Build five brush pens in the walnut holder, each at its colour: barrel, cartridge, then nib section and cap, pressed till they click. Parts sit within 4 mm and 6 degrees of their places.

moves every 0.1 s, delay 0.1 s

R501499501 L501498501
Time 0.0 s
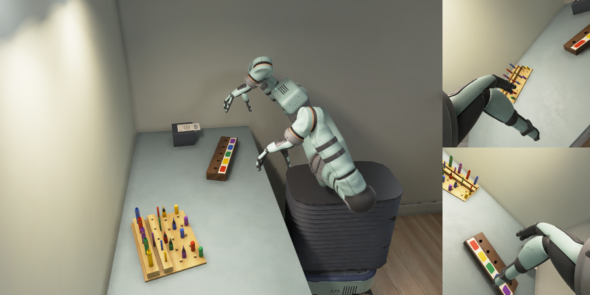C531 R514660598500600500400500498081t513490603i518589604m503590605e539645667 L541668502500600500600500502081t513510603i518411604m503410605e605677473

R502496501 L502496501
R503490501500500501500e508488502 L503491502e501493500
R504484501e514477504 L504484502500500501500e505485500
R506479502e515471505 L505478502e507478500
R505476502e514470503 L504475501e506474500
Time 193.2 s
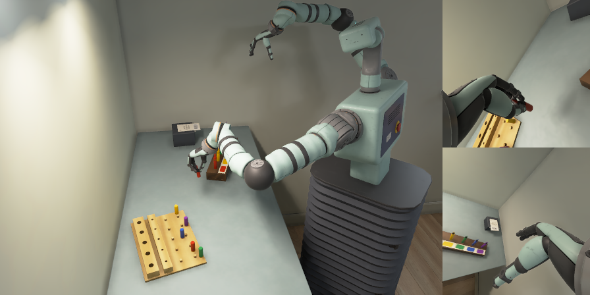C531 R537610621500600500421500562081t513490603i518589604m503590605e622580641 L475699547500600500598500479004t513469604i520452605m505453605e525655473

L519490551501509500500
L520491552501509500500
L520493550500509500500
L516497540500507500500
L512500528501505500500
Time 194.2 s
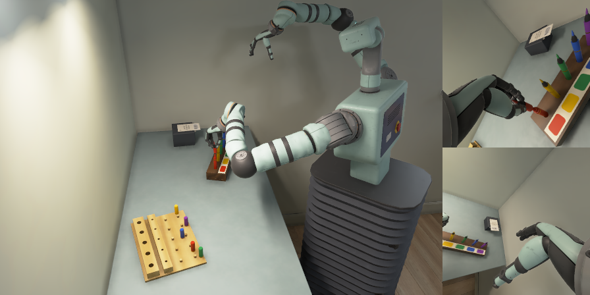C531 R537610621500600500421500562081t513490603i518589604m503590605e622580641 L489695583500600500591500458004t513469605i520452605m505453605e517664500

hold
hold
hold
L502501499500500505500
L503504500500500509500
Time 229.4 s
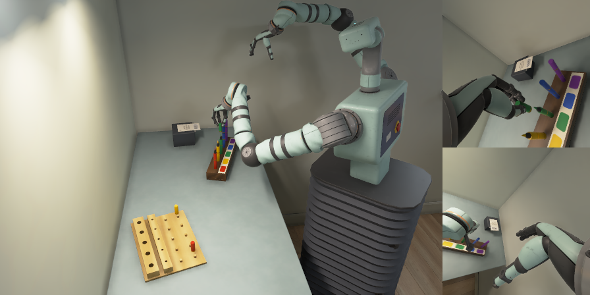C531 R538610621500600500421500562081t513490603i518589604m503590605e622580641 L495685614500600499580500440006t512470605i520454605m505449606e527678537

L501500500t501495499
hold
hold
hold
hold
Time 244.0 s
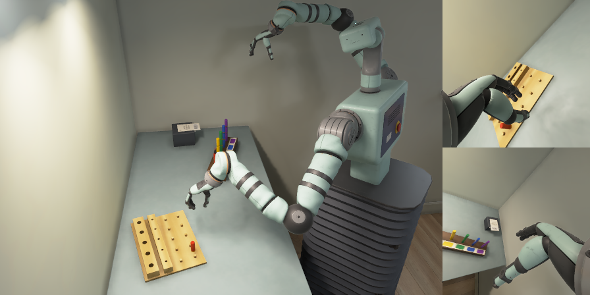C531 R537610621500600500421500562081t513490603i518589604m503590605e622580641 L476708498500600500599500517028t512481605i520441605m506440605e556688461

L496513450499490500500
L496513452499489500500
L497513462500491500500
L498511474500493501500
L499506487
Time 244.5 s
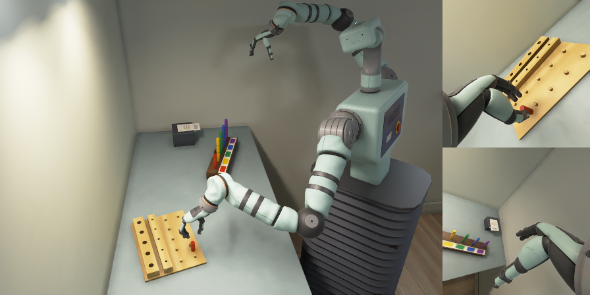C531 R537610621500600500421500562081t513490603i518589604m503590605e622580641 L473716473500600501594499535028t512481605i520441605m506440605e563688456

L501502495499499500500
hold
L501498500
L501498500
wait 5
L501498501
hold
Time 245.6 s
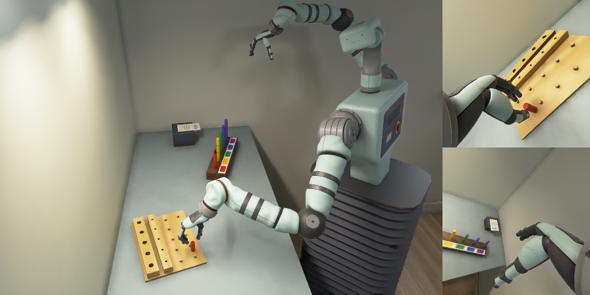C531 R537610621500600500421500562081t513490603i518589604m503590605e622580641 L473718470500600500593500537028t512481605i520441605m506440605e564688456

hold
hold
L502505501t500494500i500504500m500504500
L502512501
L501511500t500495500i500504500m500504500
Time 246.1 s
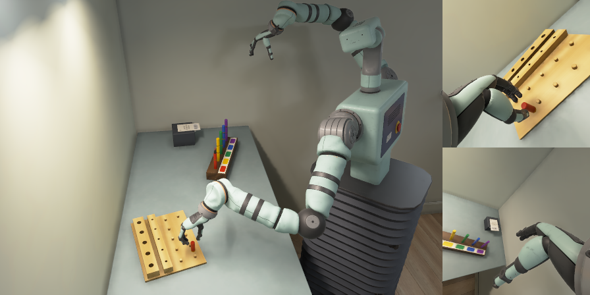C531 R537610621500600500421500562081t513490603i518589604m503590605e622580641 L473720471500600500593500537023t513478605i520443605m506442605e564689456

L501506500t500495500i500504500m500504500
L502502501t500495500i500504500m500504500
Lt500495500i500504500m500504500
Lt500495500i500504500m500505500
L501498500t500500499i500504500m500505500
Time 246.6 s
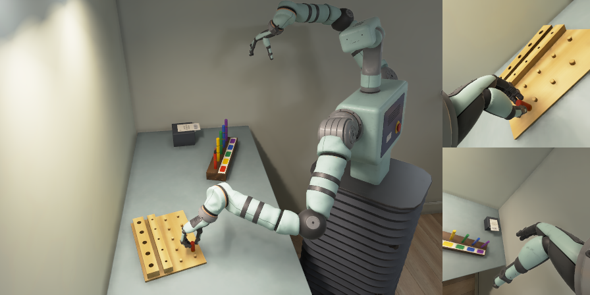C531 R537610621500600500421500562081t513490603i518589604m503590605e622580641 L473723471500600500593500537011t513471605i520449605m506448605e565690457

Lt500498499i499500500m500501500
Lt501493498i500501500m500501499
Lt501490497i500501499
L501496500t501491498i500502499m499503499
L501487500t500493498i499503499m499504498
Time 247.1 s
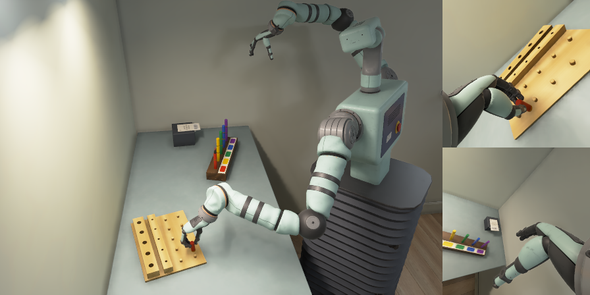C531 R537610621500600500421500562081t513490603i518589604m503590605e622580641 L473723471500600500593500537008t513469604i520449605m506448606e565690457

L502477502i499504499
L503475514500503500500t500494498
L504477527500507500500
L506479538500509500500
L506480546500509500500
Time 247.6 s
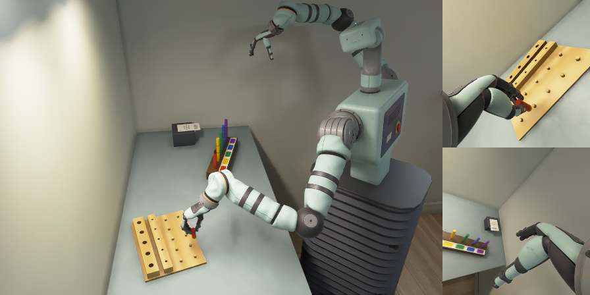C531 R537610621500600500421500562081t513490603i518589604m503590605e622580641 L474713479500600500595500530008t512469604i520449605m505449605e563688456

L506481550500510500500
L507482550501511500500
L507483550501511500500
L507483550501510500500e477500516
L507483550501510500500e476500519
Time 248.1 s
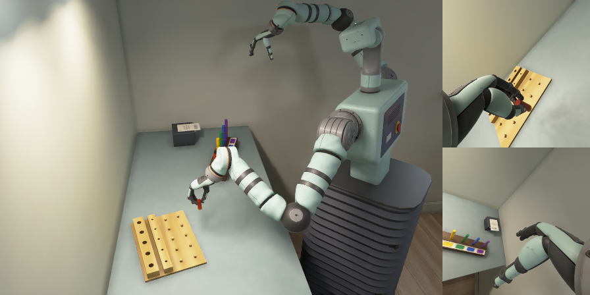C531 R537610621500600500421500562081t513490603i518589604m503590605e622580641 L478704506499600499599501511008t512469604i520449605m505449605e554687461

L507483550500510500500e475498520
L507484550500510500500
L507485550501511499500
L507485550501511499500
L507485551501510500500
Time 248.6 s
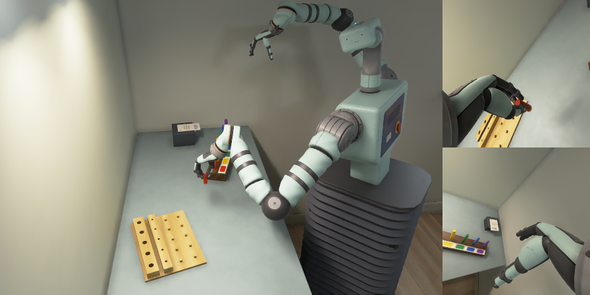C531 R537610621500600500421500562081t513490603i518589604m503590605e622580641 L482696533500600499600500492008t512469604i520449605m505449605e541686473

L507485551501510500500e477498535
L507485550501510500500e479499537
L507486551501511500500e481497538
L507487551501511500500e484496540
L508488551501510500500
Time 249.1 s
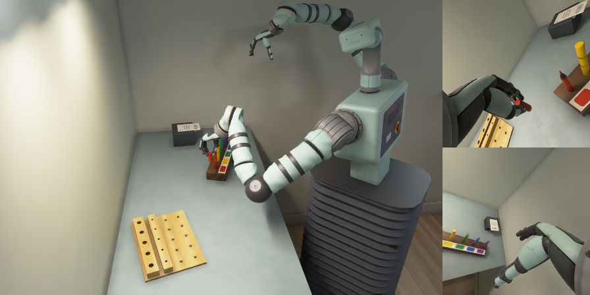C531 R537610621500600500421500562081t513490603i518589604m503590605e622580641 L485689561500600499596500472008t512469604i520449605m505449605e529683492

L508490549501510500500
L506495540500509500500
L504499528500506500500
L503500515501503500500
L502498506
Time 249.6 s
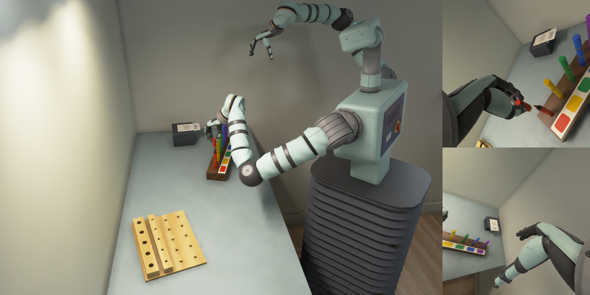C531 R537610621500600500421500562081t513490603i518589604m503590605e622580641 L489687583500600499591500458008t512469604i520449605m505449605e524681510

L502498502
L502499501
hold
hold
hold
hold
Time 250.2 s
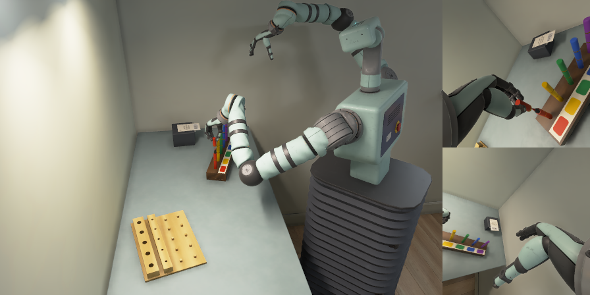C531 R537610621500600500421500562081t513490603i518589604m503590605e622580641 L489687584500600500591500458008t512469604i520449605m505449605e524681512

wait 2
L502502501
L503506502
L502511501
L502514500
L502513499
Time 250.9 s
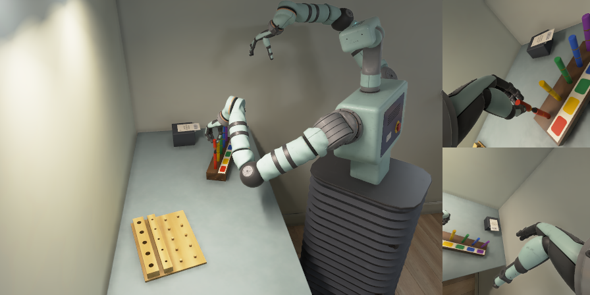C531 R537610621500600500421500562081t513490603i518589604m503590605e622580641 L489690584500600500591500458008t512469604i520449605m505449605e525683511

L503511499
L503506500
L502502500
L501500501
Lt500495499i499504499
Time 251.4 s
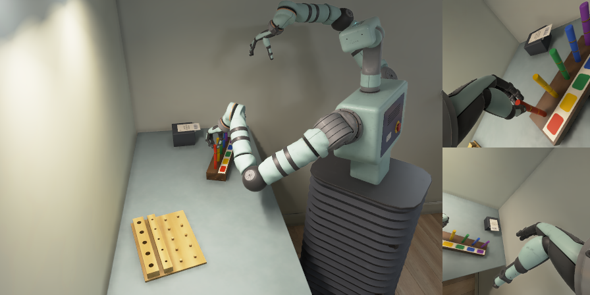C531 R537610621500600500421500562081t513490603i518589604m503590605e622580641 L489696584500600500591500458008t512469604i520449605m505449605e527685509

hold
hold
hold
Lt500497499i500502499m500501500
L502497500t501500500i500499500m500499500
